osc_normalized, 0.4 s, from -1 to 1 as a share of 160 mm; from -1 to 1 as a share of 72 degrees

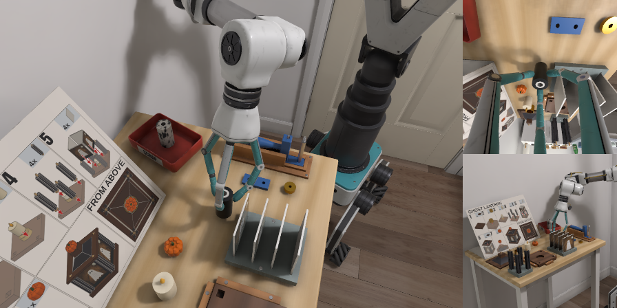R 684 -52 61, 33 8 -94, 8 99 11, 32, tips 0 -20 199, 20 12 199, -20 12 199. Base. Camera 934 174 598, -49 -41 -77, -64 77 0

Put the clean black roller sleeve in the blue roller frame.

[-0.102, 0.027, 0.485, -0.016, 0.041, -0.093, 0.81, 0.000, 0.011, -0.007, -0.014, -0.006, -0.007, 0.013, -0.012, -0.009, 0.000, 0.000, 0.000]
